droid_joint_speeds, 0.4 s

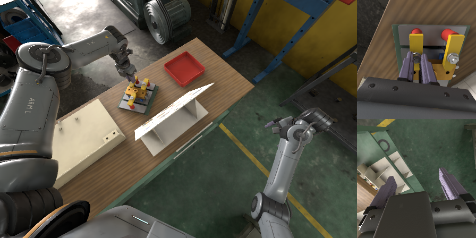R joints 25 12 -1 88 28 -115 17, 542 -360 126, 0 0 -100, -74 -67 0, 94. L joints 90 38 -127 49 -61 24 -77, 590 474 98, -1 0 -100, -6 -100 0, 16. Torso joints 568. Base. Camera 212 21 775, 34 13 -93, 37 -93 0

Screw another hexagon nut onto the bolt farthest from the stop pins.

[-0.01, -0.01, 0.00, -0.01, 0.00, 0.02, 0.00, 0.00, 0.03, -0.01, -0.11, 0.05, 0.09, 0.03, -2.11, 1.00, 0.006, 0.000, 0.000, 0.000]
